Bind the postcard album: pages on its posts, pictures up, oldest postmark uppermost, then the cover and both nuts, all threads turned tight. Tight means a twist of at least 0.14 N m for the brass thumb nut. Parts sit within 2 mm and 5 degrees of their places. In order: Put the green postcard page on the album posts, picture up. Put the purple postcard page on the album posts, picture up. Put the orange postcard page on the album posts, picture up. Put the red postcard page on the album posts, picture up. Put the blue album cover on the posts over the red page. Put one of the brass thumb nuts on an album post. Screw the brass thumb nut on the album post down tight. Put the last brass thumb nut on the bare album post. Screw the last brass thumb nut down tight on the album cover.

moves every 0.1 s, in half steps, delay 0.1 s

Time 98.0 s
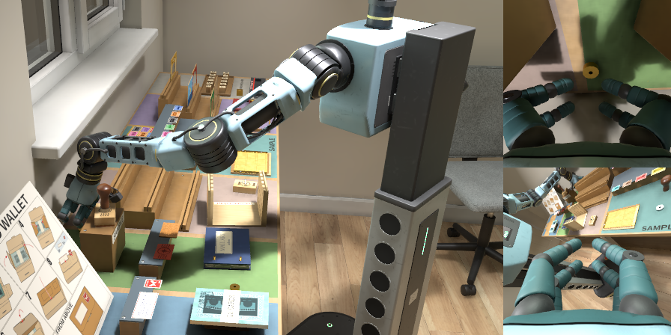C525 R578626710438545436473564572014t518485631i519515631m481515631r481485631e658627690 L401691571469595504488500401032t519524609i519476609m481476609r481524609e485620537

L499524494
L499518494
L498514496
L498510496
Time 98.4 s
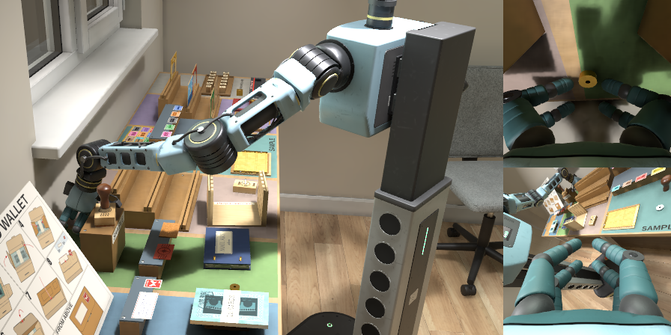C525 R578626710438545436473564572014t518485631i519515631m481515631r481485631e658627690 L400696570469595504488500401032t519524609i519476609m481476609r481524609e485622539

L500506498
Li500499500
Lt500500501
hold
Li500499501
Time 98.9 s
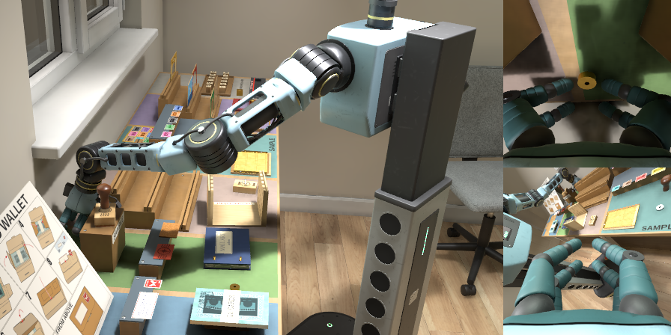C525 R578626710438545436473564572014t518485631i519515631m481515631r481485631e658627690 L400696570469595504488500401032t519524608i519476608m481476609r481524609e485622540

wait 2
Lt500495501i500505501m500505500r500495500
hold
Lr500495500
Lt500495500i500505500m500505500r500495500
Lt500495500i500505500m500505500r500495500
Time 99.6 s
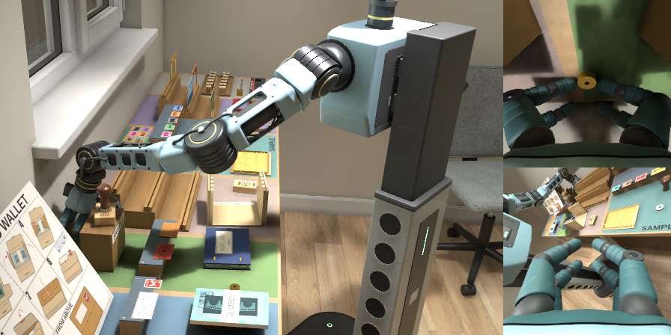C525 R578626710438545436473564572014t518485631i519515631m481515631r481485631e658627690 L400696570469595504488500401023t519519609i519480609m481480609r481520609e485622541

Lm500505500r500495500
Lt500501500i500499500m500505500r500495500
Lt500502500i500499500m500505500r500495500
Lm500505500r500495500
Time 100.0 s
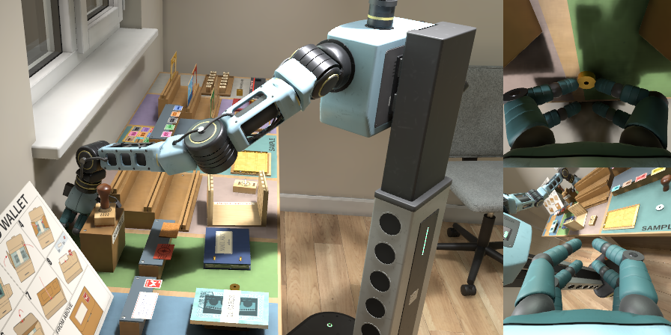C525 R578626710438545436473564572014t518485631i519515631m481515631r481485631e658627690 L400696570469595504488500401018t519516609i519482609m481484609r481515609e485622541

Lm500505500r500495500
Lm500505500r500495500
Lm500505500r500495500
Lm500505500r500495500
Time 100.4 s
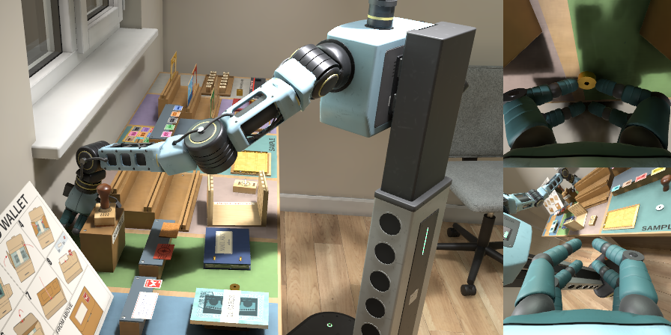C525 R578626710438545436473564572014t518485631i519515631m481515631r481485631e658627690 L400697570469595504488500401019t519517608i519482608m481491609r481509609e485622541

Lt500500501i500501500m500500499r500499499
Lt500498499i500503499m500502497r500498497
Lt500497498i500506497m500504495r500496495
Lm500505496r500495496
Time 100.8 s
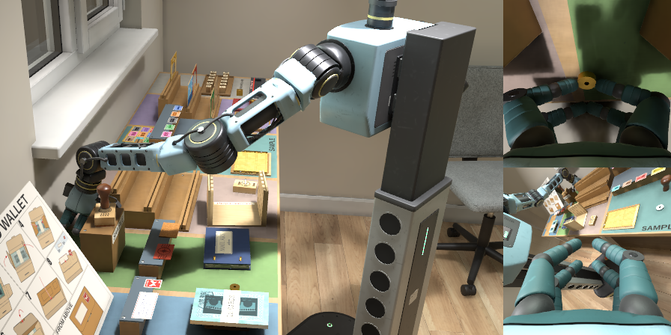C525 R578626710438545436473564572014t518485631i519515631m481515631r481485631e658627690 L400697570469595504488500401019t519517608i519482608m481493609r481506609e485622541

Lt500497499
Li500505498
hold
Lt500497499
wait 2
L502494500
L504486500
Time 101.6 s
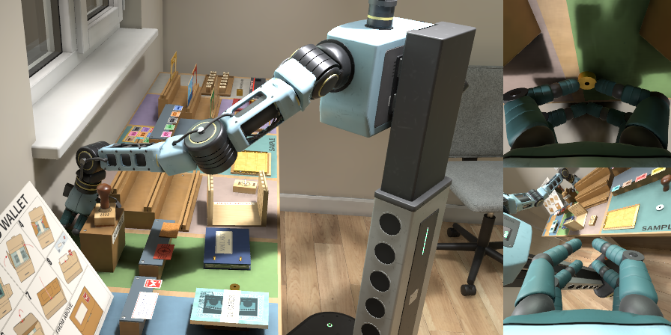C525 R578626710438545436473564572014t518485631i519515631m481515631r481485631e658627690 L400697570469595504488500401016t519516607i519484607m481494607r481505607e485622540

L506472503
L507460505
L511450507
L513446510498500500500
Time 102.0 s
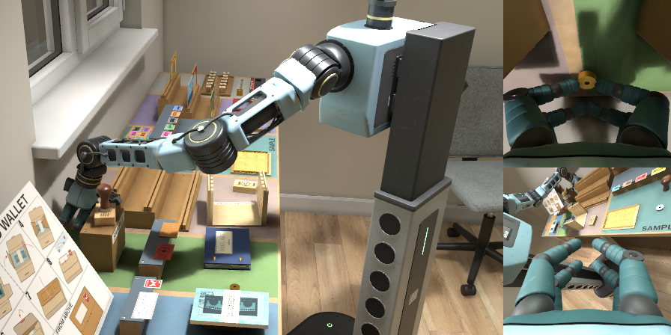C525 R578626710438545436473564572014t518485631i519515631m481515631r481485631e658627690 L401692570469595504488500401016t519516608i519484608m481494607r481505607e485621538

L515442514498500502500
L516440520496496504500
L521440525497490508500
L525440527501484512500
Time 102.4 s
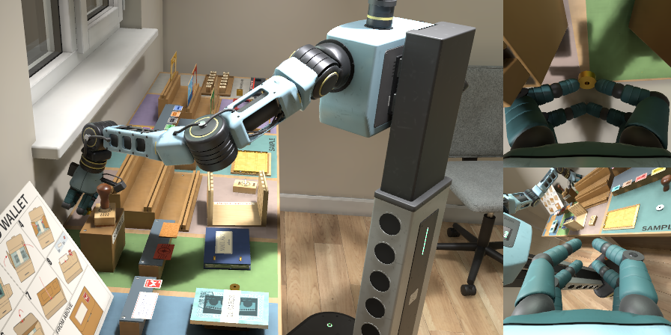C525 R578626710438545436473564572014t518485631i519515631m481515631r481485631e658627690 L402684572468595502488499401016t519516608i519484608m481494607r481505607e486617534

L530440524506482515500
L536442520510480515500
L536440516517484508500
L537440512522490501500
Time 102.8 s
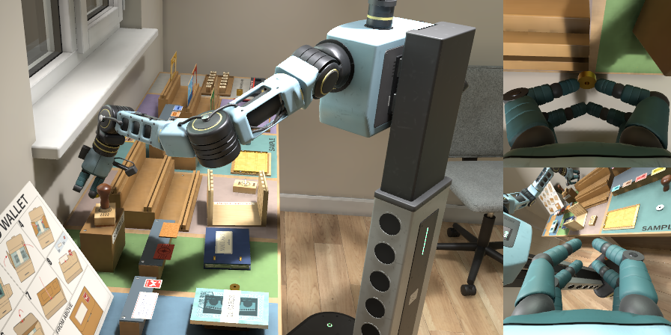C525 R578626710438545436473564572014t518485631i519515631m481515631r481485631e658627690 L408673577460591501500501400016t519516608i519484608m481494607r481505607e487613528

L535440512529492493500
L537438514533494490500e505394460
L544440521529496489500e490328481
L554442522521498492500e490302503
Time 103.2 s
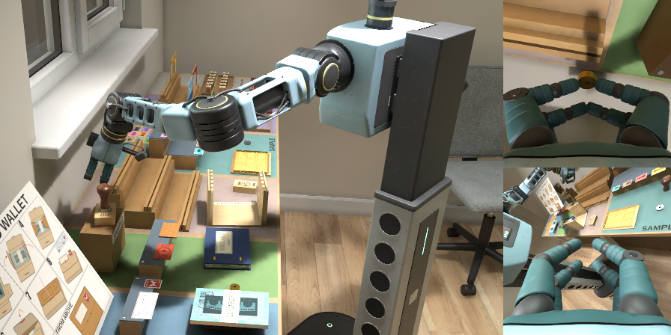C525 R578626710438545436473564572014t518485631i519515631m481515631r481485631e658627690 L412665579461591511505514401016t519516608i519484608m481494607r481505607e489601520

L566442524513498493500e500318516
L578440523511492493500e519354514
L585446534517478488500
L582464560533456480500
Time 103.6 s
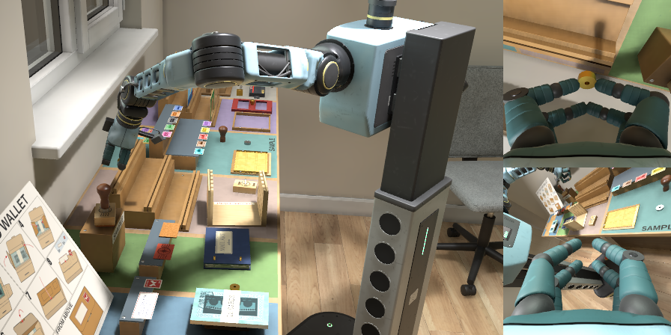C525 R578626710438545436473564572014t518485631i519515631m481515631r481485631e658627690 L424654584464591520508524403016t519516608i519484608m481494607r481505607e488571521

L575484581542434471500
L572502593543418461500e482558498
L571510587533414454500e474586501
L570514570522414450500e467544522
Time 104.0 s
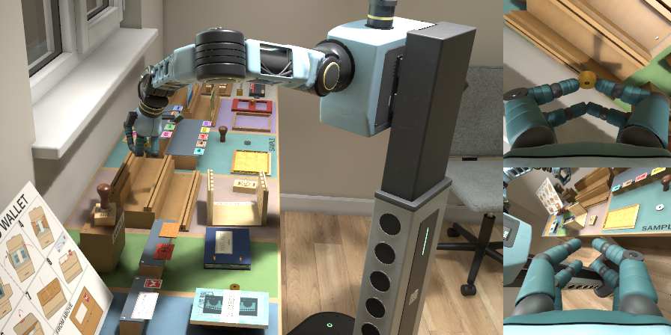C525 R578626710438545436473564572014t518485631i519515631m481515631r481485631e658627690 L436651595469591526541538417016t519516608i519484608m481494607r481505607e489569521

L568514554510416449500
L575516547498412449500
L580518543488410450500
L582518538479406453500
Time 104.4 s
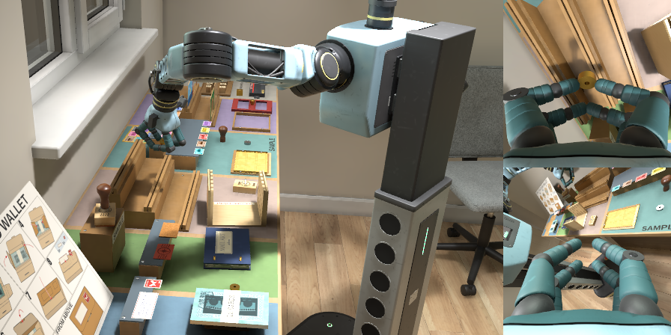C525 R578626710438545436473564572014t518485631i519515631m481515631r481485631e658627690 L449654606486597520588521457016t519516608i519484608m481494607r481505607e483571528

L579514531471404456500
L576510523464402464500
L570504518459400471500
L563500513456404481500
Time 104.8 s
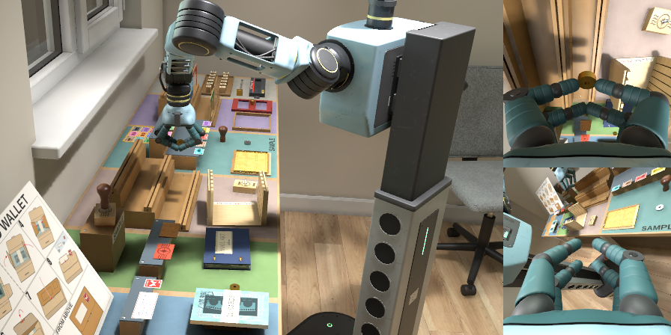C525 R578626710438545436473564572014t518485631i519515631m481515631r481485631e658627690 L463657610504600499600496509016t519516608i519484608m481494607r481505607e477562546

L555498510457412487500
L545496509463428492500e492496570
L534496506470446495500e491508543
L520498502482466496500e492516519
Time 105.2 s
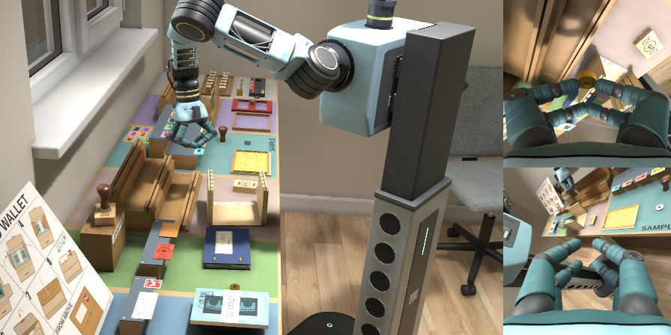C525 R578626710438545436473564572014t518485631i519515631m481515631r481485631e658627690 L472657612516597480583497555016t519516608i519484608m481494607r481505607e475558561

L510500499490482499500e493516505
hold
L502498498
hold
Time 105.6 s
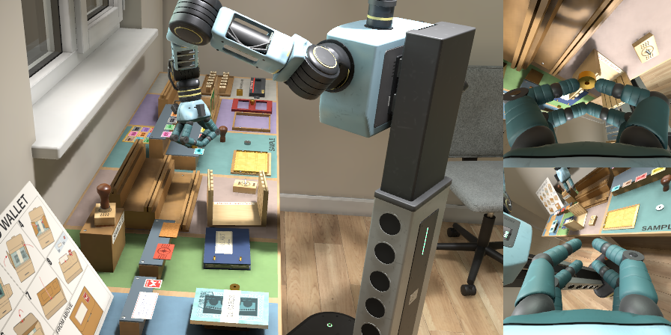C525 R578626710438545436473564572014t518485631i519515631m481515631r481485631e658628690 L474656612520595476577500564016t519516608i519484608m481494607r481505607e474560564

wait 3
L500500496
hold
L500500496
hold
hold
B500500503
B498501512
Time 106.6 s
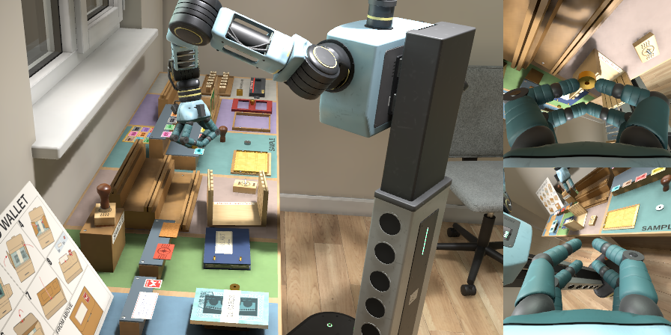C525 R578626710438545436473564572014t518485631i519515631m481515631r481485631e658627690 L474657612519595476577500564016t519516608i519484608m481494607r481505607e474560563

B496502526
B494503540
B492504552
B491504561
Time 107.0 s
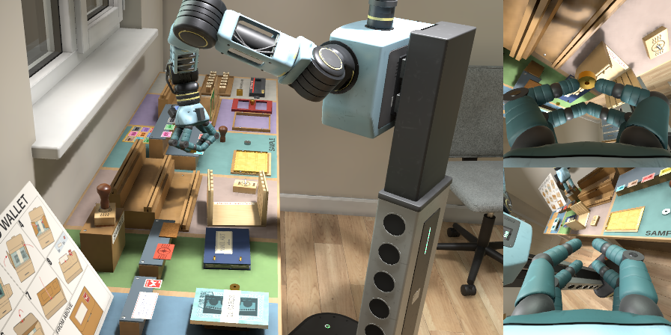C525 R571626708442545432468564569014t518485631i519515631m481515631r481485631e652628693 L474656602521595478572500570016t519516608i519484608m481494607r481505607e478560553

B490505568
B489505572
B489505574
B489505573
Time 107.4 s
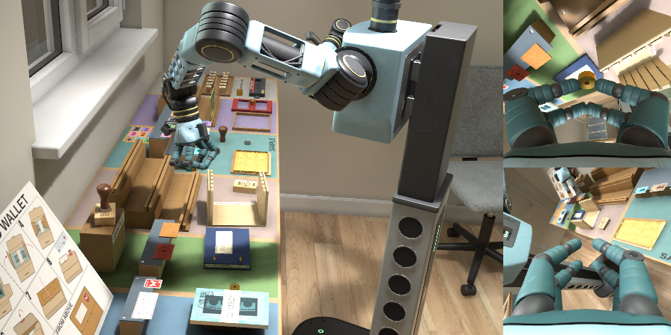C525 R552626697457545422454564562014t518485631i519515631m481515631r481485631e634628700 L478657575525595482556500583016t519516608i519484608m481494607r481505607e492560528

B490505568
B491504561
B493503551
B494503540
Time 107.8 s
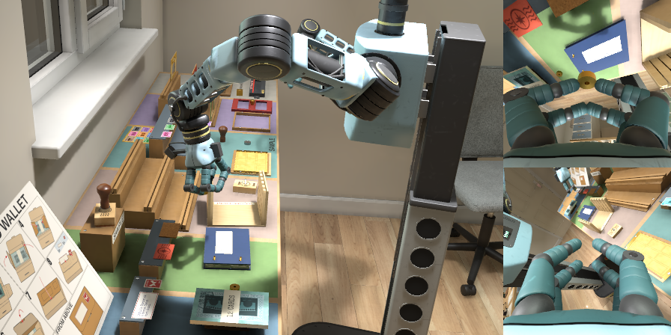C525 R534626683475545414443564551014t518485631i519515631m481515631r481485631e615627703 L488657547528595488538500593016t519516608i519484608m481494607r481505607e511560505

B496502527
B498501513
hold
hold
